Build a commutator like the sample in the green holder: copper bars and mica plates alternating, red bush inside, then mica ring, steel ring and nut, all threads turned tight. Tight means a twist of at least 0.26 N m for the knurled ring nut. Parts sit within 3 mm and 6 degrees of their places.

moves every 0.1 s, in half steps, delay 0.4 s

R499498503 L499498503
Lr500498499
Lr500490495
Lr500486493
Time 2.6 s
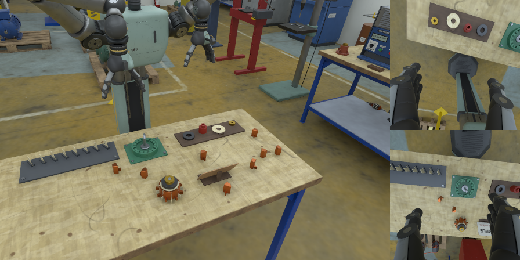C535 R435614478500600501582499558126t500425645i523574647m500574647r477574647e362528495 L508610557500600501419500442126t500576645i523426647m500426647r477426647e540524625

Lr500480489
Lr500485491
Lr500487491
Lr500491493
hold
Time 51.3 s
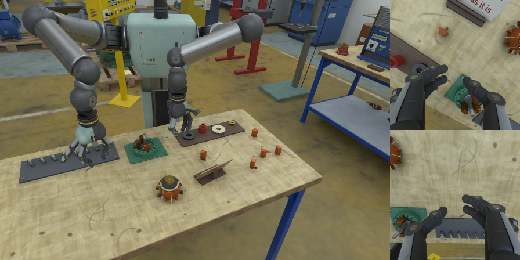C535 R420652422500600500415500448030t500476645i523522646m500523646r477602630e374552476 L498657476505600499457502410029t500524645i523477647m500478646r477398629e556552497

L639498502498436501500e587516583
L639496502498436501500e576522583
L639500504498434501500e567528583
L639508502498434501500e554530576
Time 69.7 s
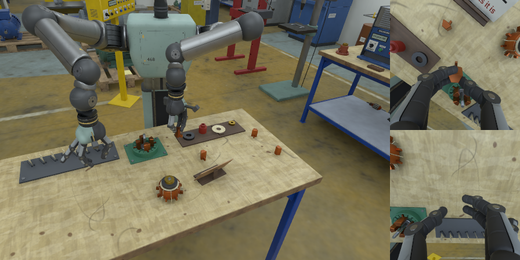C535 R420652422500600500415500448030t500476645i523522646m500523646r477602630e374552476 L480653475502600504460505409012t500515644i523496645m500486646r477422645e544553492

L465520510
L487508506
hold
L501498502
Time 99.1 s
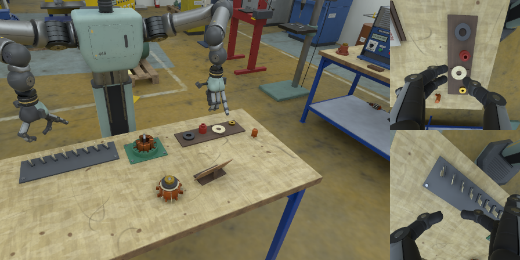C535 R359652449500600500540500592028t500471628i523600632m500517631r477602629e295562480 L533646515499600500449500586029t500524644i523478646m500477646r477401633e534557586

Rt500505500 L625572515499436498500
Rt500505499 L613582514499440498500
Rt500501499m500498499 L589572510501454497500
Rt500503498i500501499m500493497r500496503 L563556505499468498500
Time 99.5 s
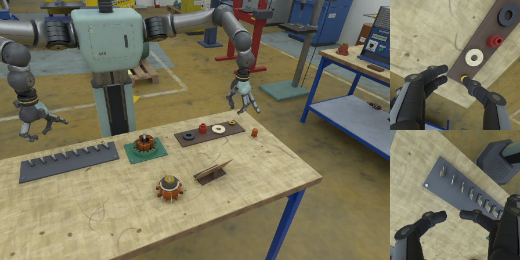C535 R359652450500600500540500592020t500477629i523600632m500515631r477602629e295562480 L563654519499600500412499548029t500524644i523478646m500477646r477401633e536564585

Rt500502500i500503497m500501500r500501500 L532536502499482498500
Rt500502499i500502498m500498499r500500501 L510518502499492498500
Rt500501501i500504496m500504502r500502498 L500504500
hold
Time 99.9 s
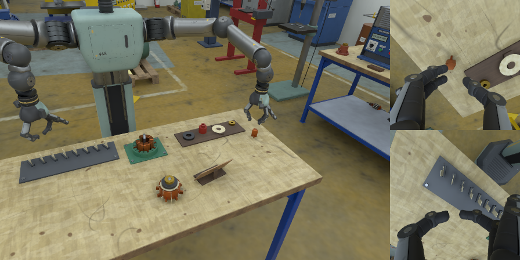C535 R359652449500600500540500592015t500481628i523599632m500513630r477602630e295562480 L584669522499600500401499513029t500524644i523478646m500477646r477401633e535575574

Ri500504496r500500499
Rm500501500r500502498
Rr500502498
hold
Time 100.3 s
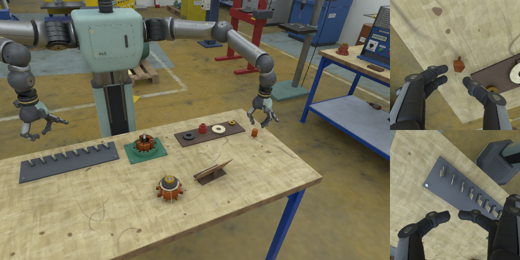C535 R359652450500600500540500592014t500482629i523599633m500514630r477600631e295562480 L585672522500600500400500509029t500524644i523478646m500477646r477401633e535577572

Ri500504496 L496498500
Rr500505496 L493496499
hold
hold
Ri500504496
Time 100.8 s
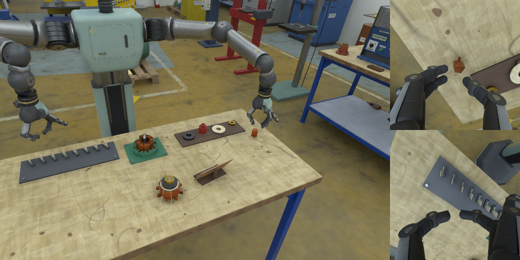C535 R359652449500600500540500592015t500483629i523598633m500515630r477597634e295562480 L585672521500600500400500510029t500524644i523478646m500477646r477401633e535577572

Rr500502498
L496500502500502500500
L495504503500506500500
Ri500504496r500502498 L495508503500512500500
L495516503500514500500
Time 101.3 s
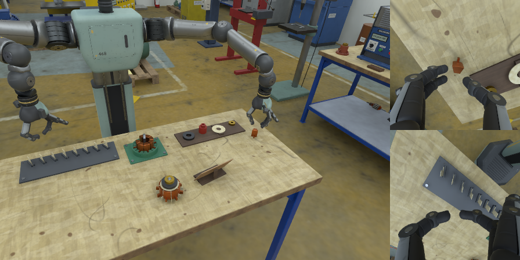C535 R359652449500600500540500592015t500483629i523598633m500515630r477601630e295562480 L585671521500600500400500510029t500524644i523478646m500477646r477401633e535577573

Rr500503497 L495522503499512498500
L495526503e499526498
Ri500504496 L497526504t500499500i500501500m500502500e499528494
L497520504t500496500i500504500m500505500e496522491
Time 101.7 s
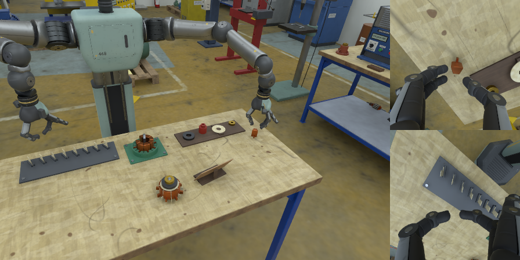C535 R359652449500600500540500592015t500483629i523598634m500515630r477601631e295562480 L584674521500600500401500517029t500524644i523478646m500477646r477401633e535578573

Re503498496 L498512501e496512491
Li500504500m500505500
Lt500496500i500504500m500505500
Ri500504497 L496496502i500504500m500505500
